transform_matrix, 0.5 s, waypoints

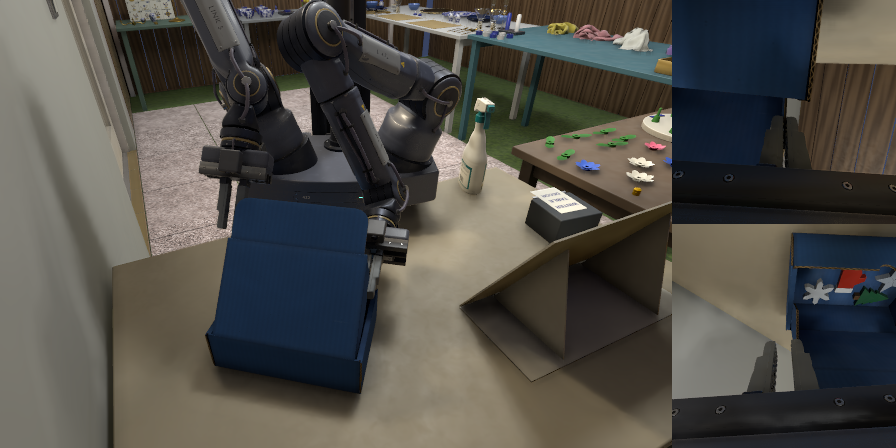R 429 -180 815, 60 -13 -79, 11 99 -8, 14. L 508 45 737, 96 -20 -22, 20 98 -2, 2. Base. Camera 995 13 1186, -83 -2 -55, -1 100 -2
right matrix: -0.795 0.112 0.596 0.429 0.044 0.991 -0.128 -0.180 -0.605 -0.076 -0.793 0.815; gripper: 0.014
left matrix: -0.217 0.198 0.956 0.508 0.029 0.980 -0.196 0.045 -0.976 -0.015 -0.219 0.737; gripper: 0.002
base: 0.000 0.000 0.000

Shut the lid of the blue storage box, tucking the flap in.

right matrix: -0.872 -0.320 0.371 0.454 -0.369 0.927 -0.067 -0.187 -0.322 -0.195 -0.926 0.875
left matrix: -0.222 0.197 0.955 0.508 0.030 0.980 -0.195 0.045 -0.975 -0.015 -0.223 0.737; gripper: 0.000
